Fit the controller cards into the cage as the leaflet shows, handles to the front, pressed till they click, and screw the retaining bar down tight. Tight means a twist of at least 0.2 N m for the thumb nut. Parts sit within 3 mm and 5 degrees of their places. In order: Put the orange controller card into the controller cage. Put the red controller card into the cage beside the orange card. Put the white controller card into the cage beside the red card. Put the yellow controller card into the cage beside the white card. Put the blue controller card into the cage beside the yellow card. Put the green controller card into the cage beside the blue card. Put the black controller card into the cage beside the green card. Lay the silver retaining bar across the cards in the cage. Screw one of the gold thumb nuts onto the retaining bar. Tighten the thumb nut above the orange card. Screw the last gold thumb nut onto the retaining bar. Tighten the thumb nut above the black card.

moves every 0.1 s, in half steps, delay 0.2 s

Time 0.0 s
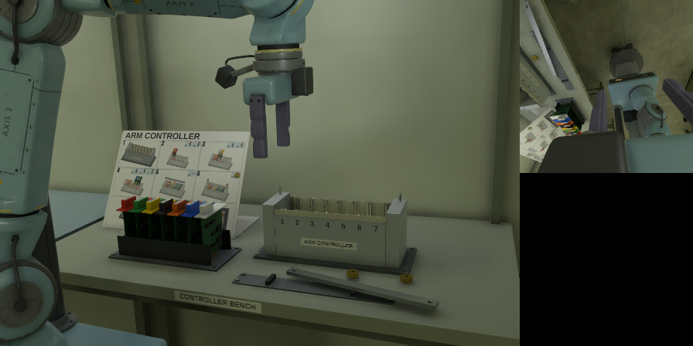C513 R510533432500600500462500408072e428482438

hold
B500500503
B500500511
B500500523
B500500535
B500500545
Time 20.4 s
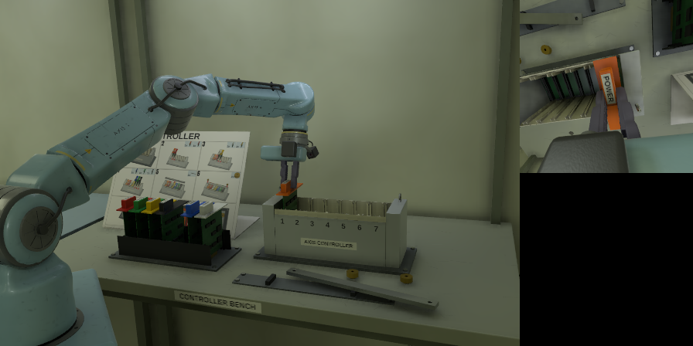C513 R516585554488595471407500537013e455527524

R500532502
hold
hold
R500518502
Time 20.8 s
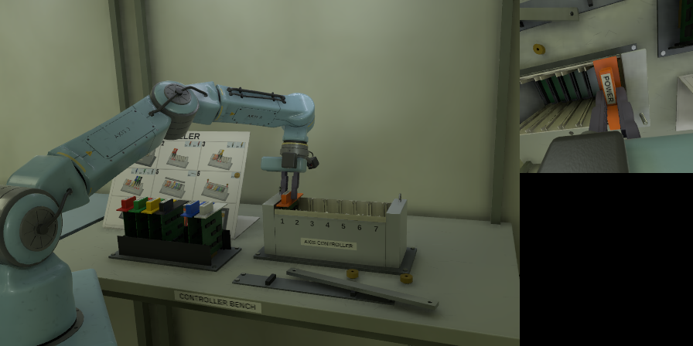C513 R516588554488595471407500537013e455528525

R500510502
R500502502
R500496502
R500494502
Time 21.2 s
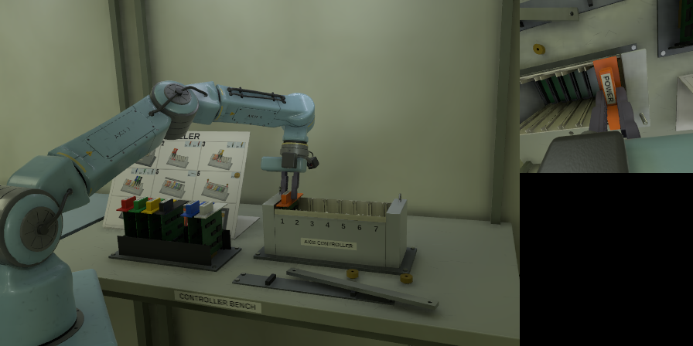C513 R516588554488595471407500537013e455528525

hold
hold
R500494502498500500510
R500494502498500500508
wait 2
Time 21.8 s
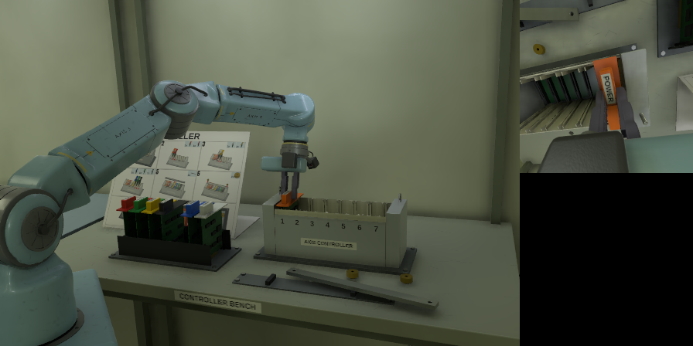C513 R516588554489595470407500537016e455528524

R500494498
R502482498
R498464498502494502500
R486446500503484504500
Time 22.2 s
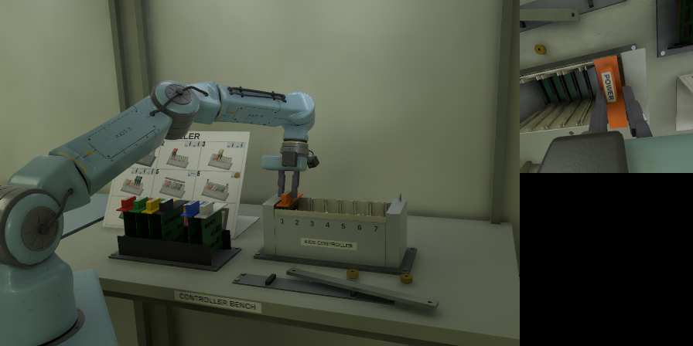C513 R516587554488595470407500537021e455527524

R462450504505468507500e458450501
R433476509512444514500e430436506
R415496510515428518500
R411502511515424518500
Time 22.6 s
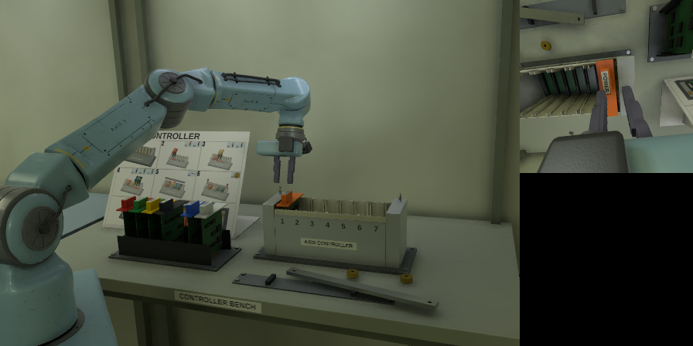C513 R511577555490595472402495519021e446516524

R411500513513424518500
R411500513513424516500
R411500513514424514500
R411500511514422512500
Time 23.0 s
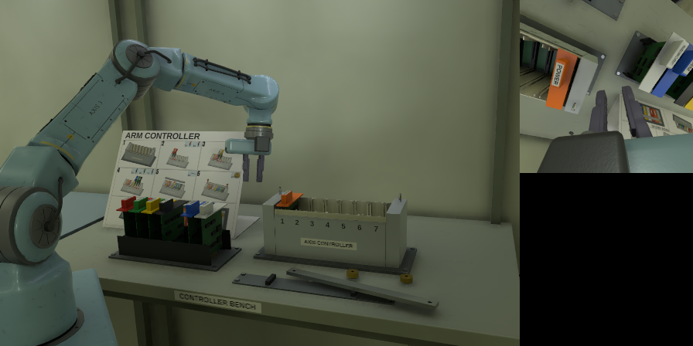C513 R491577557491597477409483461021e432502521

R411500513514424512500
R411500513514424512500
R411500513514422510500
R411500511511422506500
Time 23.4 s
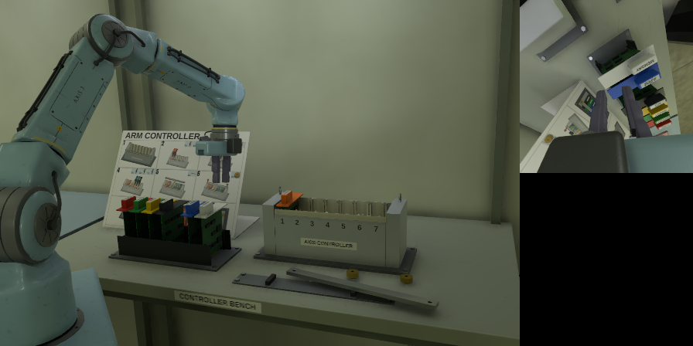C513 R472577560494599484448483416021e422490514

R413500511511424506500
R411500513511422506500
R413498511511422504500
R411498511511422502500
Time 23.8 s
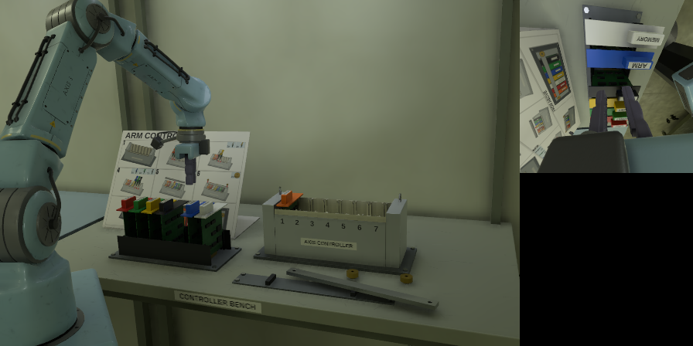C513 R452577562495599491506491401021e417483507

R411500511508422501500
R411500513508422501500
R413500512508422501500
R416500510508426499500e476490490
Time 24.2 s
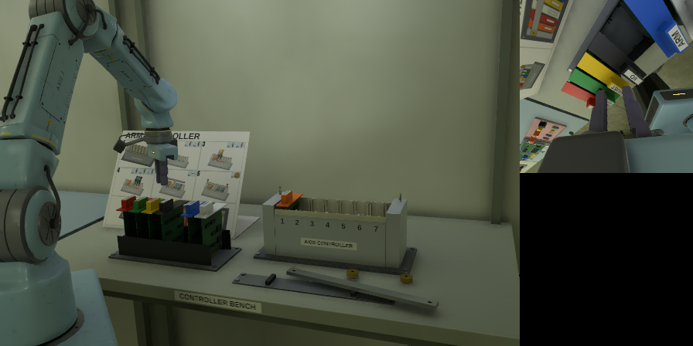C513 R432577565498600496562498421021e412479502

R434508507508442499500e479496495
R460518505504468499500
R486516502502488502500
R496508501500496502500
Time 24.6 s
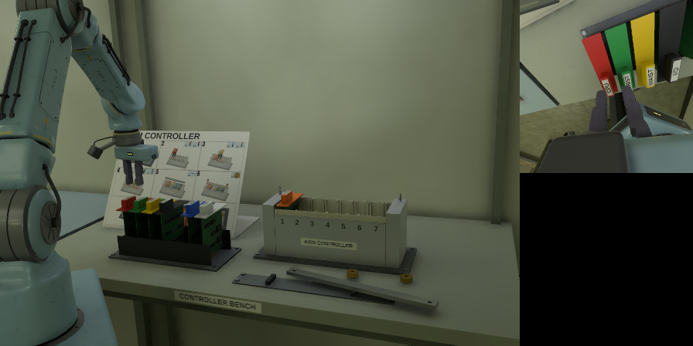C513 R416578567499600501591501459021e408478502

R500502500500500500500
hold
hold
R500512498
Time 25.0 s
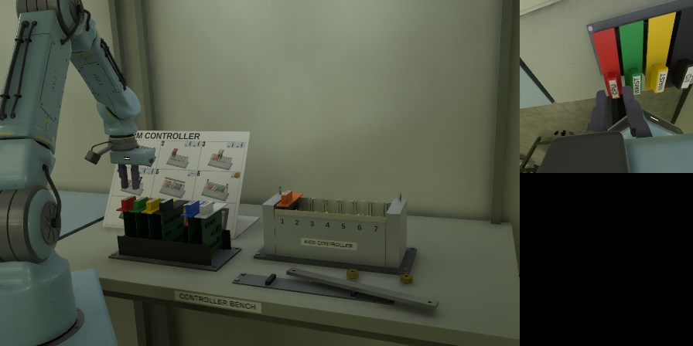C513 R415580567499600501593502462021e408478502

R500524498
R500534498
R500536500
R502534500
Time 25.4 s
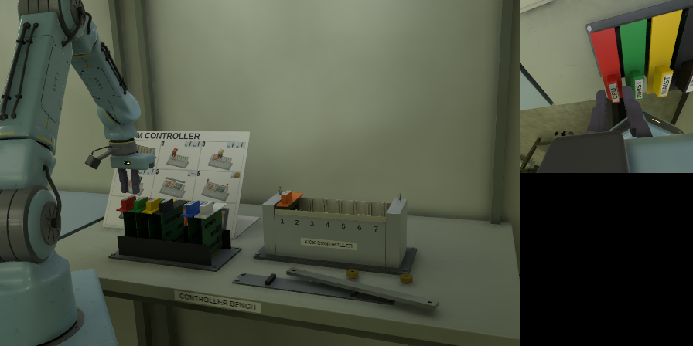C513 R415585567499600501593502462021e408480504

R504526497
R504512497
hold
hold
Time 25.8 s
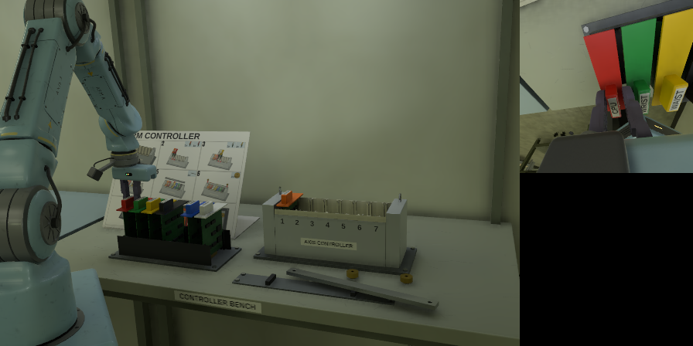C513 R416590567499600501593502462021e409482507

R500500500500500500479
hold
hold
hold
hold
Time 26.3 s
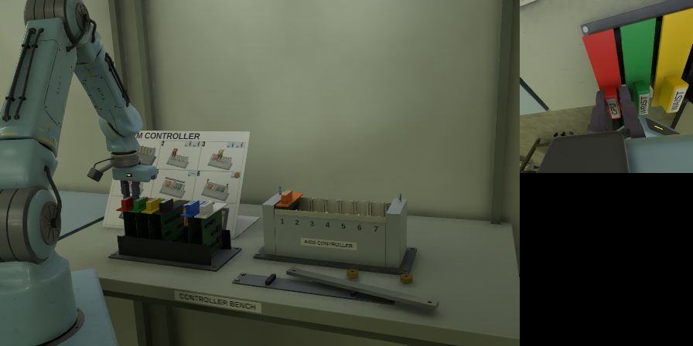C513 R416590567499600501593502462013e409482507

hold
R500498500
R500488500
R500474500500500498500
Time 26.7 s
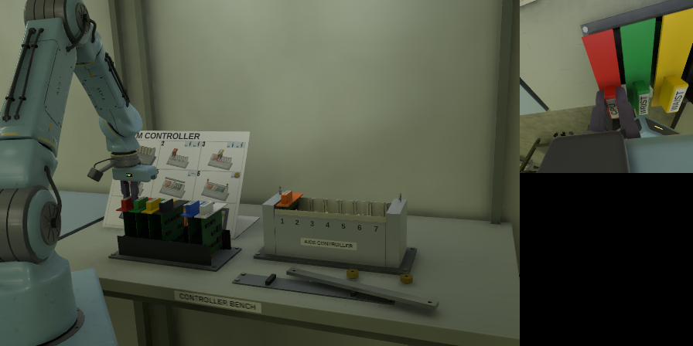C513 R416590567499600501593502462013e409482507

R498454500
R498434500498500498500
R498416500
R498402500
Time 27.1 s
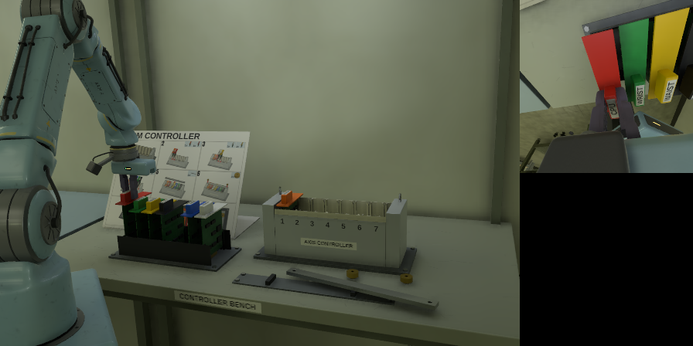C513 R416583567500600501593501462013e408478502

R500396500
R506398499
R530414495
R559436490
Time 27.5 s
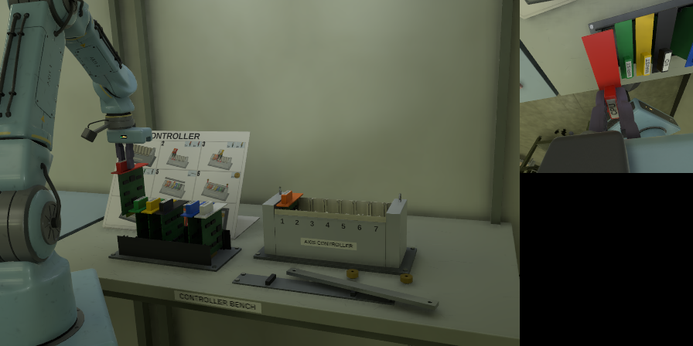C513 R416561567500600500593500462013e408472492

R585464488
R601486487
R605498487
R605500485
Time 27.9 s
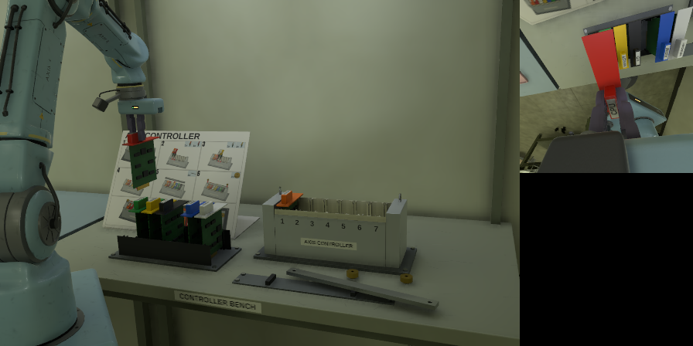C513 R430549565500600500593500462013e414470489

R605498485
R603498485e534510509
R603500485
R605498485
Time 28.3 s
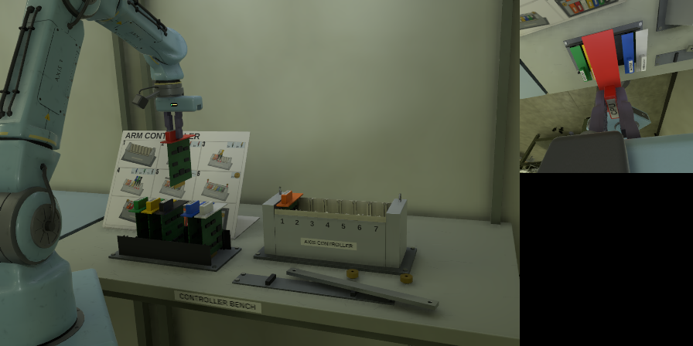C513 R453549561499600500593501462013e423472490

R609498484
R607498484
R603498485502500498500
R605498485
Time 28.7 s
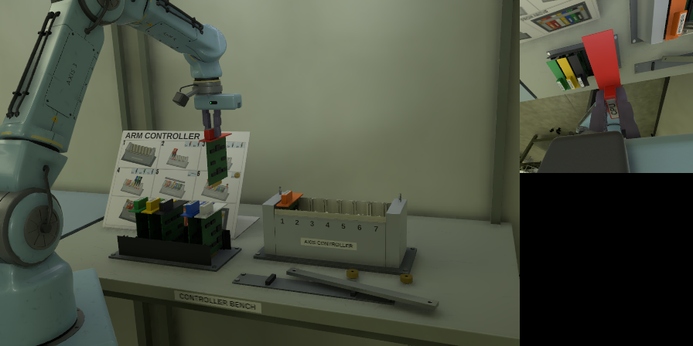C513 R476549558499600500593501462013e433476493

R605498487
R605500487
R605498485
R601502483
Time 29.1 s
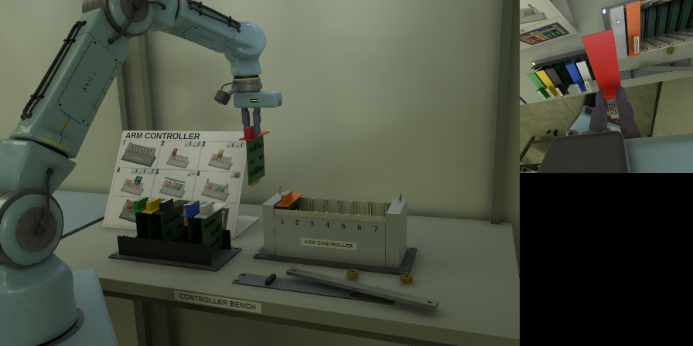C513 R499548555500600501593500462013e446483495

R579522489
R558542492
R530544497
R510532498
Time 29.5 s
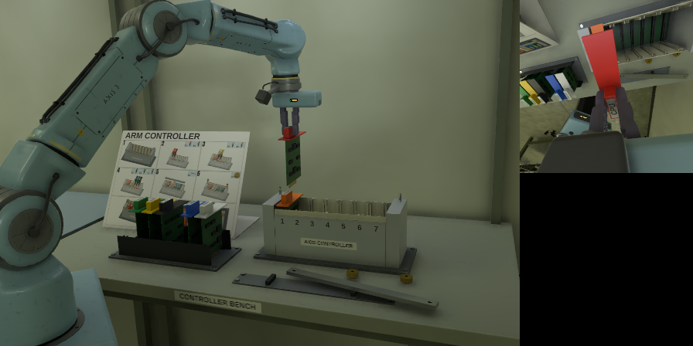C513 R519552552500600501593501462013e458493497

R500514500
R498504500
hold
hold
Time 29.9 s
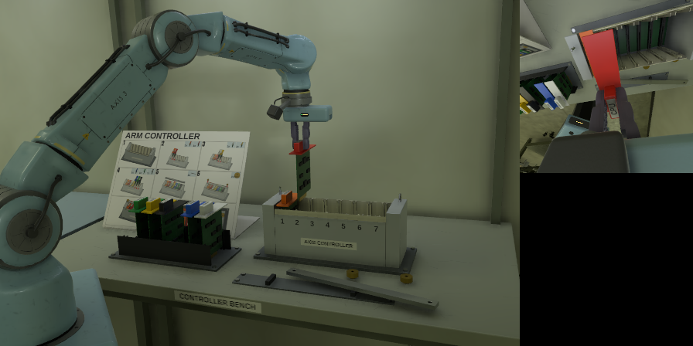C513 R521558551500600501593500462013e460494498

R500508500
R502520500
R500528500
R500534500
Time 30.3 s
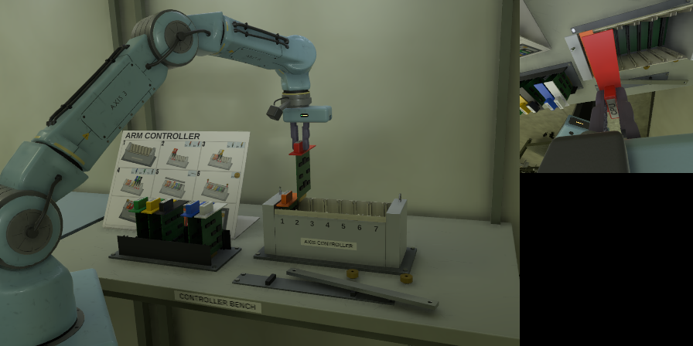C513 R521559551500600501593500463013e460494498

R500546500
R500560500
R500574500
R500580500
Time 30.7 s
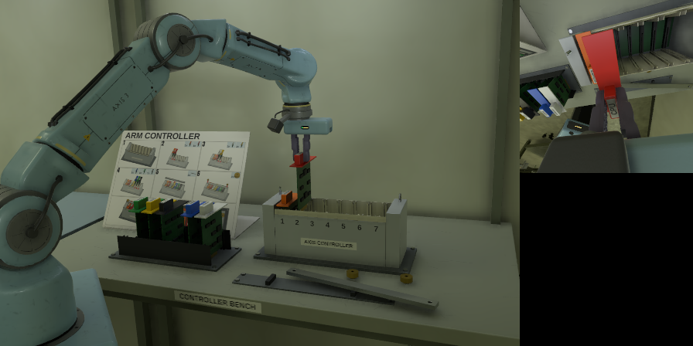C513 R521568551500600501593500462013e461497499

R500572502
R500558500e505522517
R500548502
R500540502
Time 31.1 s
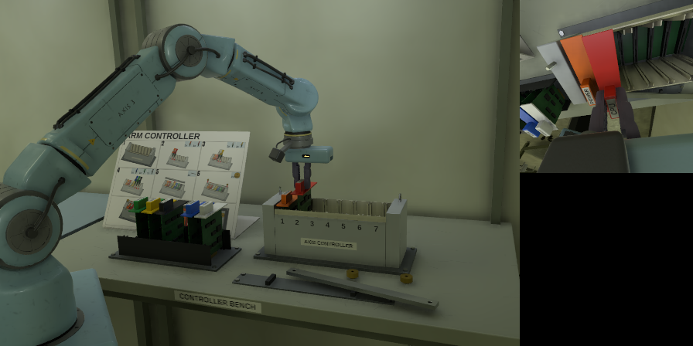C513 R521583551500600501593500462013e463501502

R500530502
R502528502
R502526502
hold
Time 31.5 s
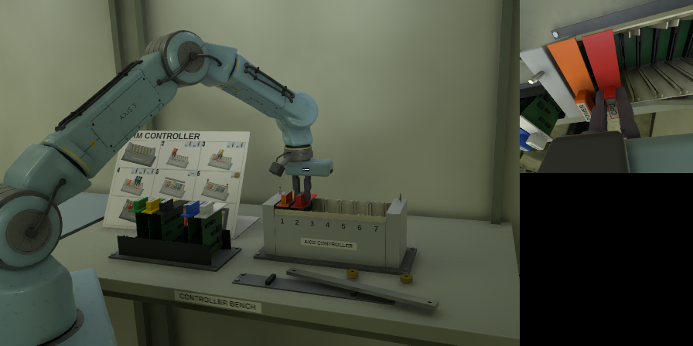C513 R521588551500600501593500462013e464503503

hold
R502518502
R502510502
R502502500
R500496500
R500494500
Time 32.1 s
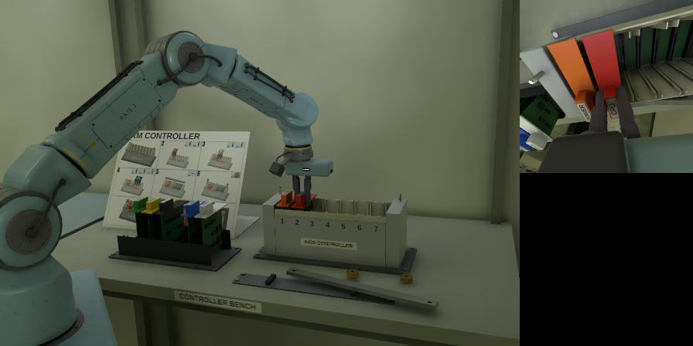C513 R521588551500600501593500462013e464503503

hold
hold
R500494500500500500510
R500494500500500500508
hold
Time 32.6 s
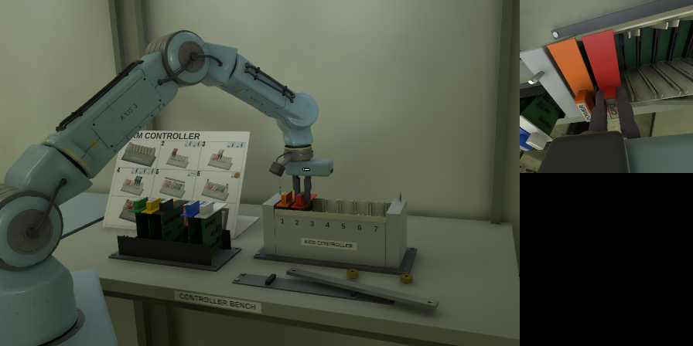C513 R521588551500600501593500462014e464503503

hold
R500496500
R498486500
R492468501
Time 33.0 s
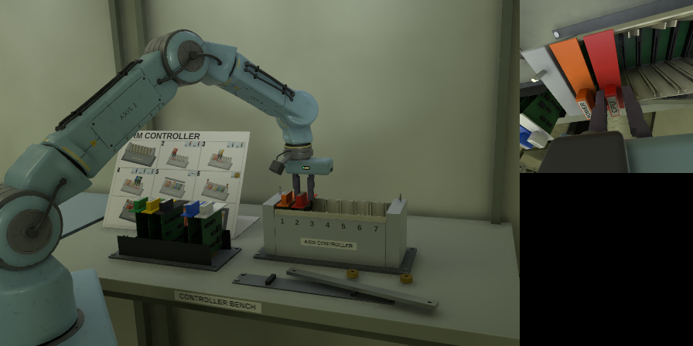C513 R521587551500600501593500462021e463502503

R482450501
R459454497
R428478492
R406496493
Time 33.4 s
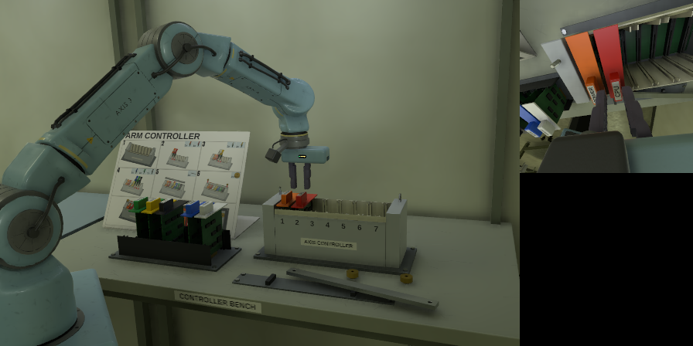C513 R517579551500600501593500462021e459496501

R401500492498500502500
R401500492
R401500492500500502500
R401500492
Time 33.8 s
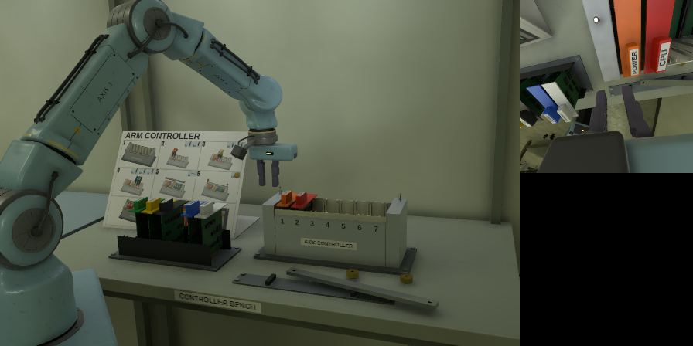C513 R493578549499600501593501462021e446485498

R401500492
R407500491
R418500493
R438506494
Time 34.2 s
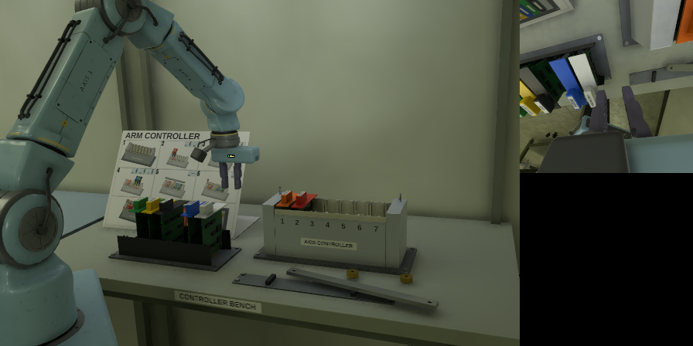C513 R472578547499600501592501462021e435478494

R465514498500500502500
R488516500
R498508500
hold
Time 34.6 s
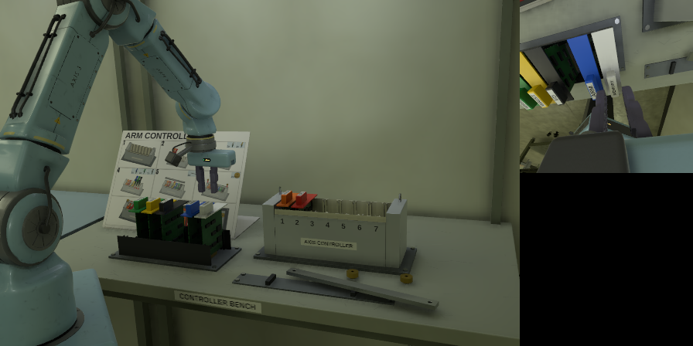C513 R466580547499600501592502462021e431476493

hold
hold
R500512500
R500524500
R502534500e501514520
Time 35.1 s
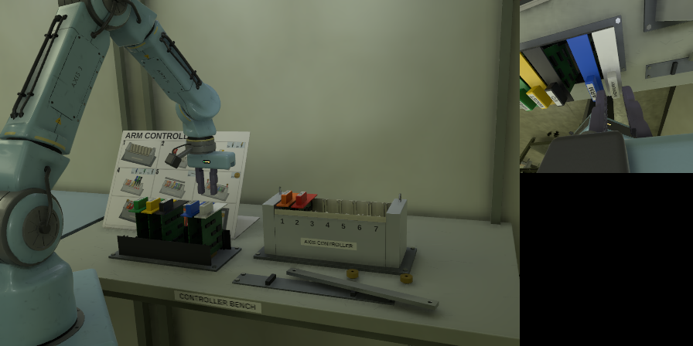C513 R465580547499600501592502462021e431476494

R502538500500498498500e502516522
R502534498
R506526497
R504514497
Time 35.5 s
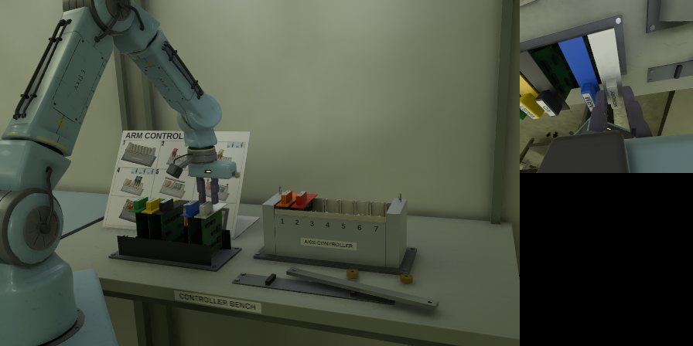C513 R466588547499600501593501463021e432480498

R500504500
hold
R500500500500500500479
R500500500
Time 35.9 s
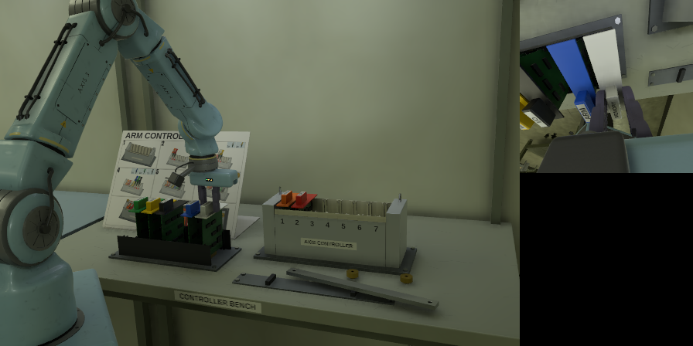C513 R466590546499600501593501463021e433480499

hold
hold
hold
hold
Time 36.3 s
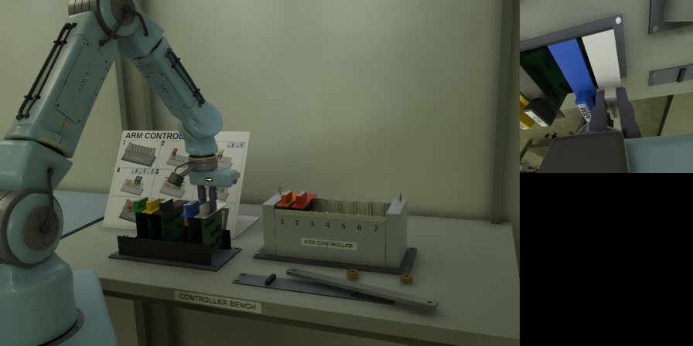C513 R466590546499600501593501463013e433480499

R500498500
R500486500
R500470500
R500448500
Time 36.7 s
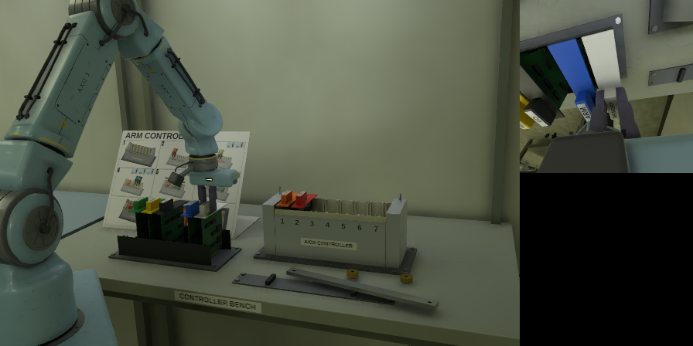C513 R466589547499600501593501463013e433480498

R498430500500500498500
R498410500
R502398500
R520398499
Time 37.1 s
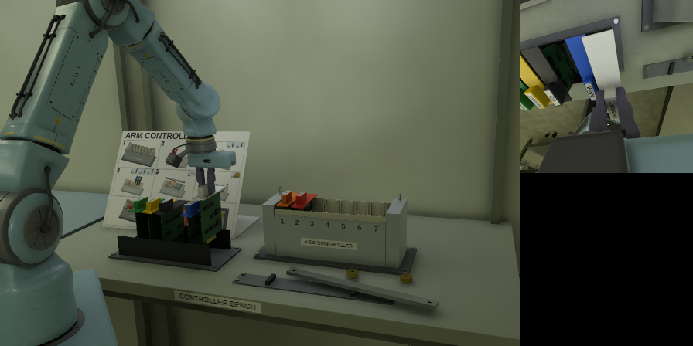C513 R466575547500600501593500463013e429474491

R540410499
R571436502
R596462502
R608476504
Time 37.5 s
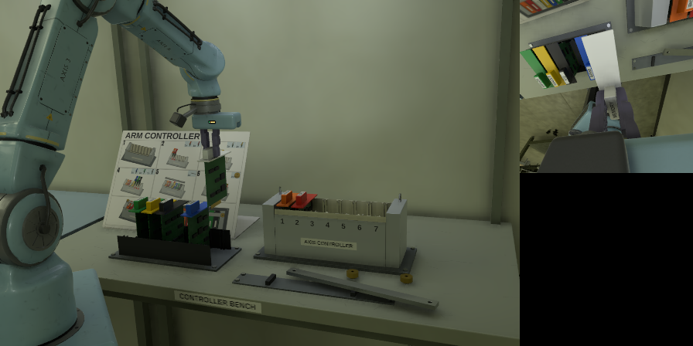C513 R475555547500600501593500463013e430471486

R610476504
R608476502
R610476502
R608476502
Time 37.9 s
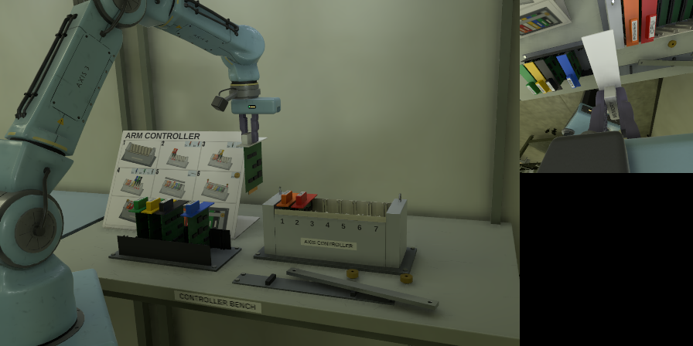C513 R499550547499600501593501463013e443478490

R606476503
R600490502
R591508501500502500500
R557536501
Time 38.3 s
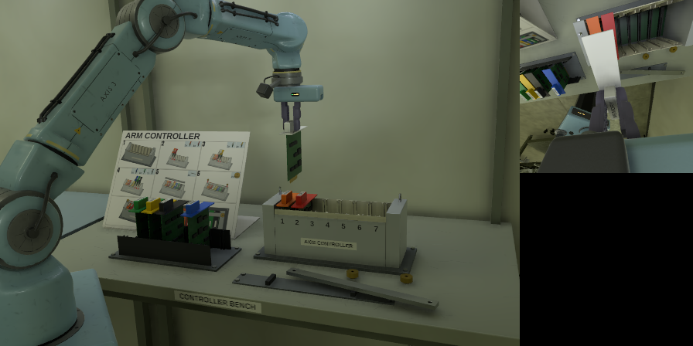C513 R522545548499600501593501463013e459491495

R523558502
R504552501
R500536500e493500507
R500518500
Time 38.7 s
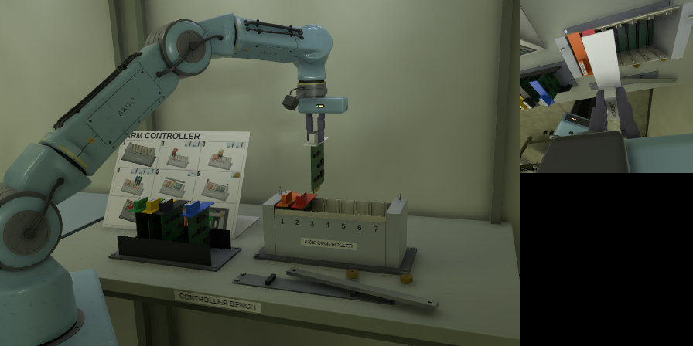C513 R530555548499600501593501462013e466499497

hold
hold
hold
R500508500
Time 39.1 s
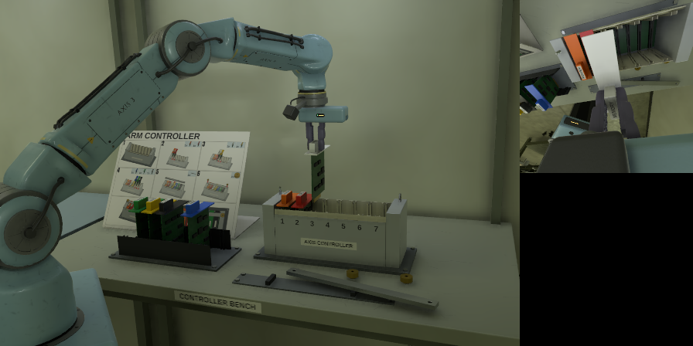C513 R530558548499600501593501462013e465499498

R500520500500500498500
R500530500
R500534500
R500546500
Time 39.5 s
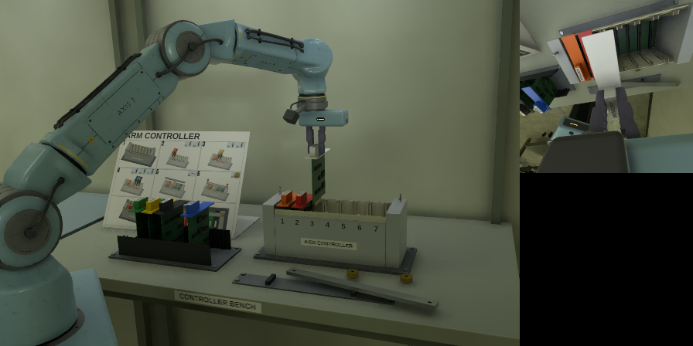C513 R530562548500600500593500462013e465499498

R500558500
R500572500500500500500
R500580500
R500574500
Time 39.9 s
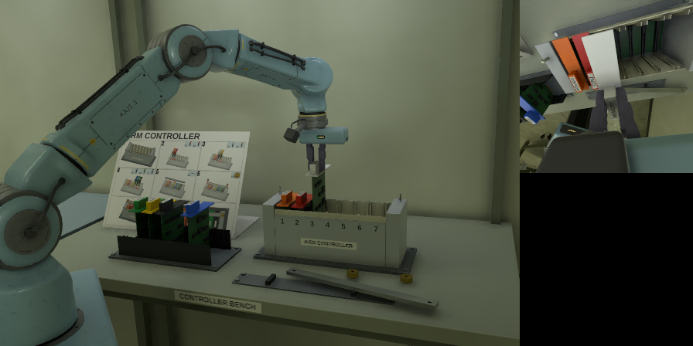C513 R530574548500600501593500462013e466502500

R500560500
R500550500
R502540502
R502530500
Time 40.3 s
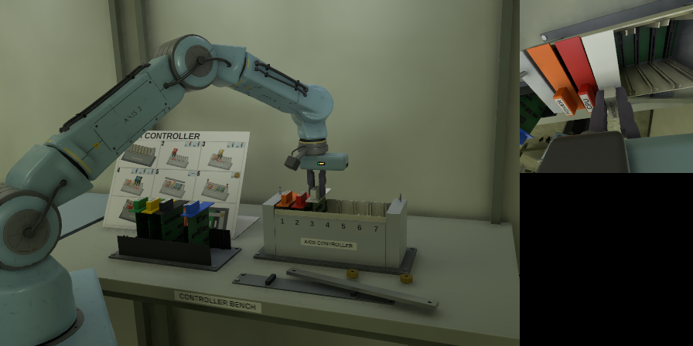C513 R530587548500600501593500462013e468506501

R500530500
R500526500
hold
R502526500
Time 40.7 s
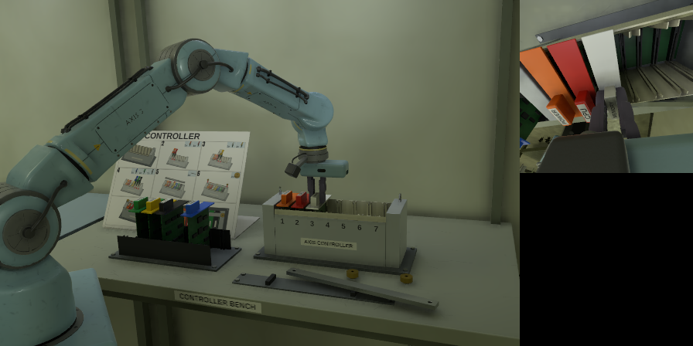C513 R529589548501600501593500462013e469507502

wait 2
R502518500
R502510500
R502502500
R502496500
R500494500
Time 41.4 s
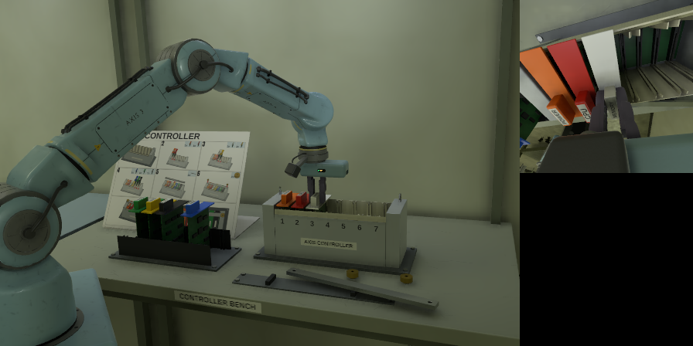C513 R530589548500600501593500462013e469507502

hold
hold
R500494500500500500510
R500494500500500500508
hold
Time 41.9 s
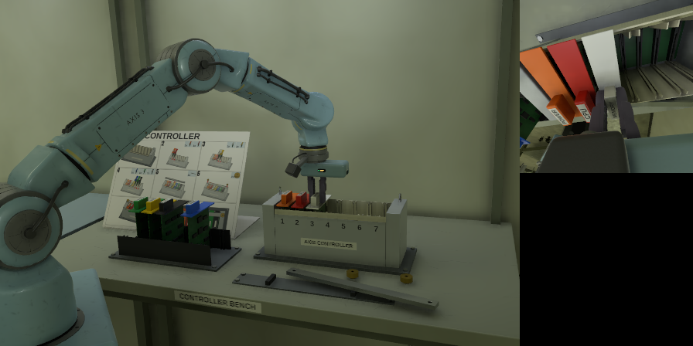C513 R530589548500600501593500462013e469507501

hold
R500496500
R498484500
R488466502
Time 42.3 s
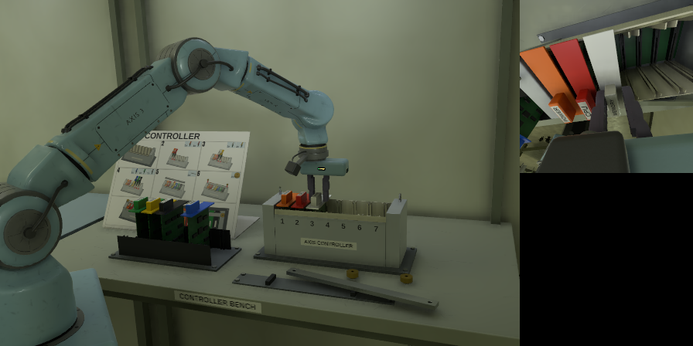C513 R530588548500600501593500462021e468506501

R472450503
R446454507
R417478512
R399496515
